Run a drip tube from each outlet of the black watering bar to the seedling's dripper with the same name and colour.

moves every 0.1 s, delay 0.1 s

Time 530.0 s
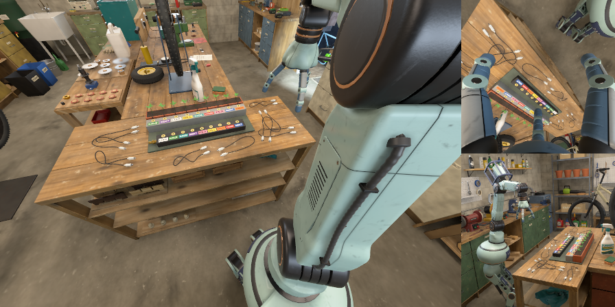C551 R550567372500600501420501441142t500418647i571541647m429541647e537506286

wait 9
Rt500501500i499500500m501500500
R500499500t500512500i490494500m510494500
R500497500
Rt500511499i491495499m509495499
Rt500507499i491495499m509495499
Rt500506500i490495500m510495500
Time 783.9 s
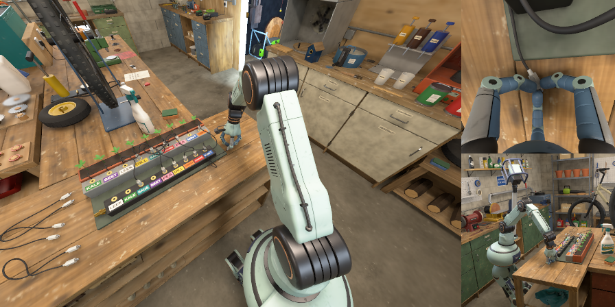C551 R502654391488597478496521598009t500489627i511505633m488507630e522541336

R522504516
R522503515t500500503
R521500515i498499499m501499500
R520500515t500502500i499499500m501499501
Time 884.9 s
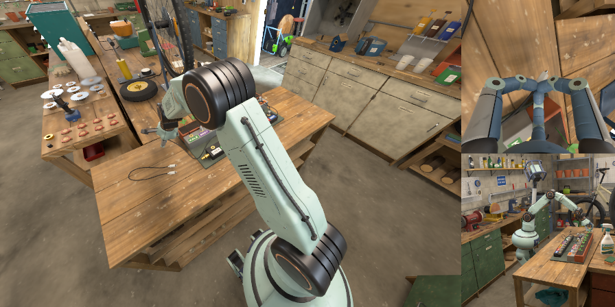C551 R419637387458586529514474596001t500490632i505503629m492506632e496535316

R503473501510483491500
R504475501511480488500
R505479501512479487500
R507482502512479485500t500509494i492495494m511492491
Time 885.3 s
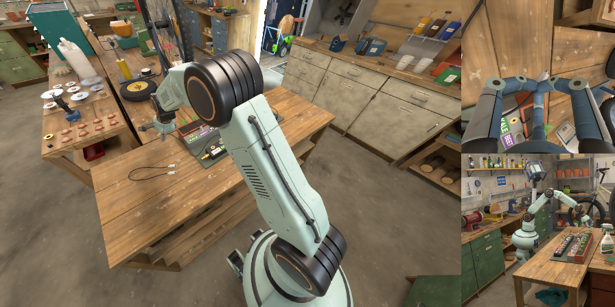C551 R421625387462587531485461591001t500490632i505503630m492506632e498530312

R509484503511480484500t500510493i491495493m513491490
R511486503511480483500t500511492i489494492m514491488
R513488503511481483500
R514490504510481482500t500512492
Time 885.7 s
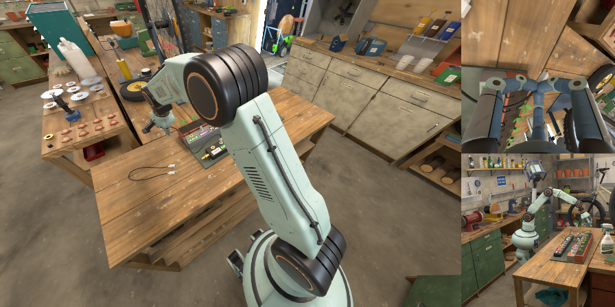C551 R424619388471589536453455575001t500491632i505503630m492506632e499528310

R515492504509481481500i489494491m515490487
R517494504509483480500
R519495505508484479500t500510493i491494493m513491489
R520497505507484478500t500509493i492495494m512492490
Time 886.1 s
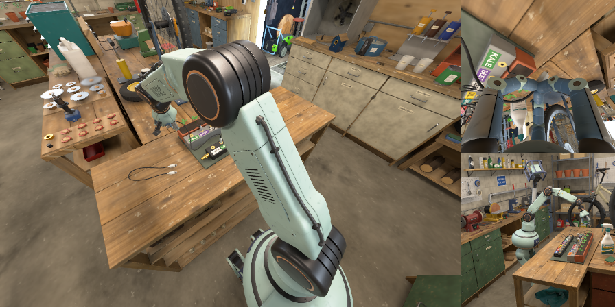C551 R432616390485589542422463551001t500491633i505503630m492506633e499527308

R520499505507484478500t500509494i493495495m511492491
R520500505506484478500
R519501505505484477500
R517504504505485477500
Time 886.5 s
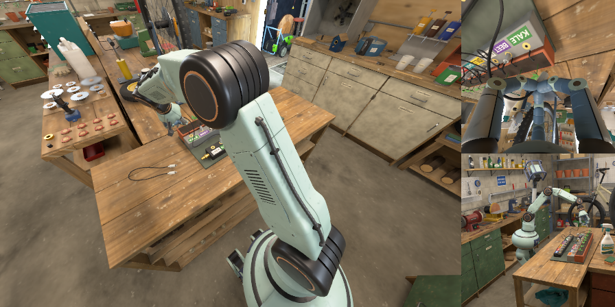C551 R441615392503586550404488526001t500491633i505503630m492506633e498527307

R515508504504486477500t500510493i491494493m513491490
R512513503502489480500t500511492i490494492m514490488
R509516503501492485500t500510493i491494493m513491490
R506515502501496491500i492495494m511492491
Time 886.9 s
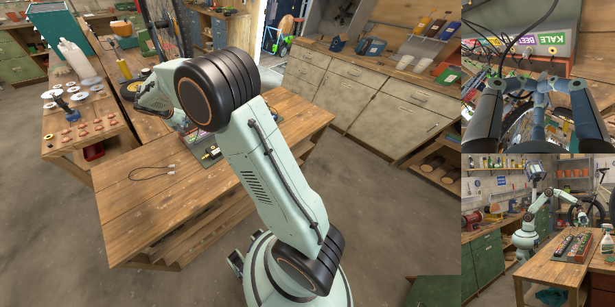C551 R448618394519580557402519506001t500491633i505503630m492506633e495529308

R503511500
R501506499500500500500m512492490
hold
hold
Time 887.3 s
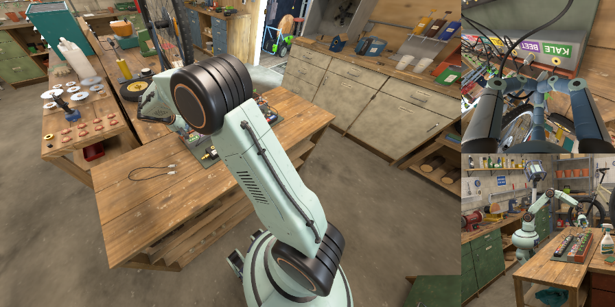C551 R450623395523578558404527502001t500491633i505503631m492506633e494532309

hold
R499505500
R498511500
R497515500
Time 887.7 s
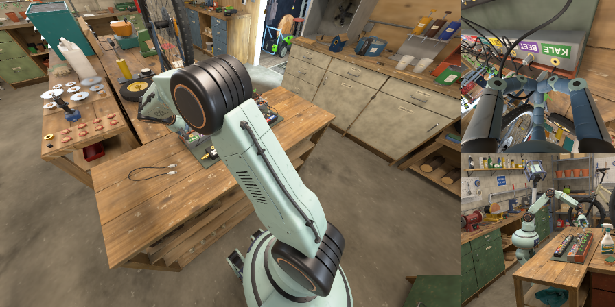C551 R449625395523578558404527502001t500491633i505503631m492506633e493533310

R498517499
R499514499
R500510500
R500506500
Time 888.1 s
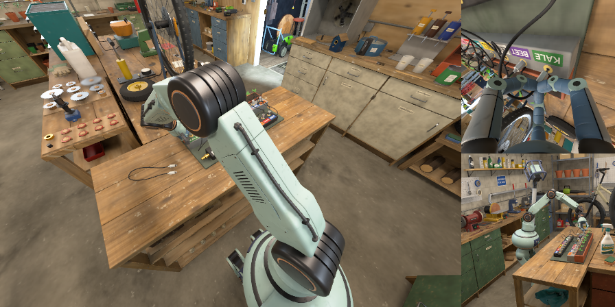C551 R449631394523578558404527502001t500491633i505503631m492506633e491535311

R500505500
Ri491494492m513491489
Rt500512491i489493491m514490487
Ri488493490m516489486
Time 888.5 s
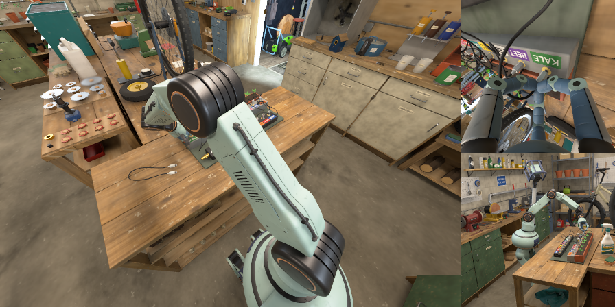C551 R449632395523578559404527502001t500491633i505503631m492506633e490535311

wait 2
R500502501
R500500501
R500500502499500501500
R500500503499500502500
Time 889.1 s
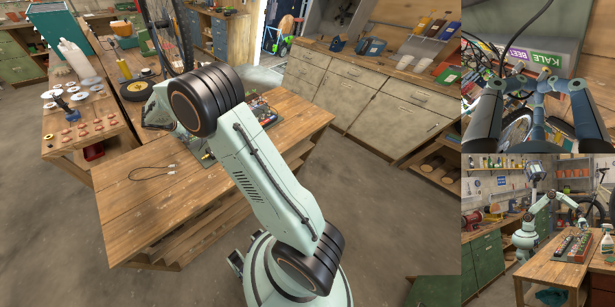C551 R449631395523578558404527502001t500491633i505503631m492506633e491535311

R500502503499500502500
R500505501
R500506500
R499506500
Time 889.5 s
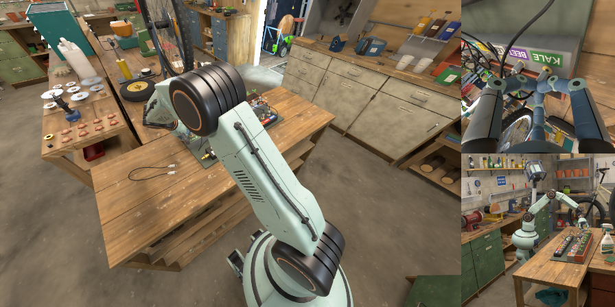C551 R449632395521579558403524502000t500491633i505503631m492506633e491535312

hold
hold
hold
R500504500
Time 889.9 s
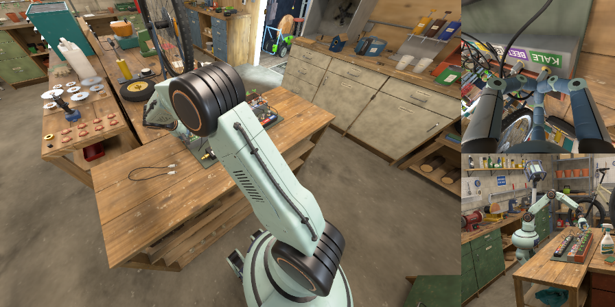C551 R449632396521579558403524502000t500491633i505503631m492506633e491535312

R500502500500500500500
R500500499502500501500
R500499499504500502500
R500499501504499502500
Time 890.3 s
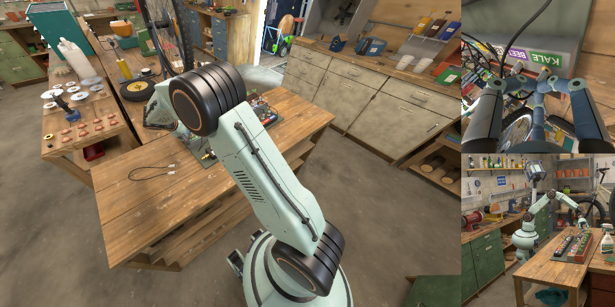C551 R449632395520578559403524502000t500491633i505503631m492506634e491535311

R499501503504500502500t500510493i492495494m512492490
R499503502
R500505500501500500500
R500506500t500511492i490494492m513491488
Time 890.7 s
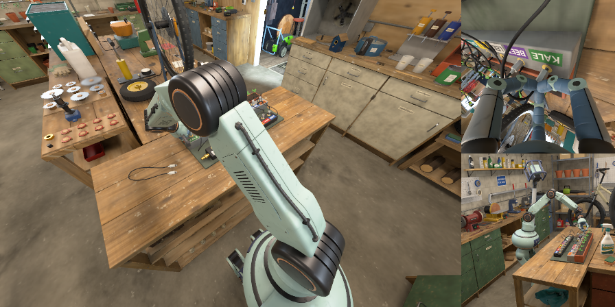C551 R448632396519576563402521503000t500491633i505503631m492506634e491534311

R500506501t500512491i489493491m514490487
R500506501t500513491i488493490m516489486
hold
hold
R500509500502500501500
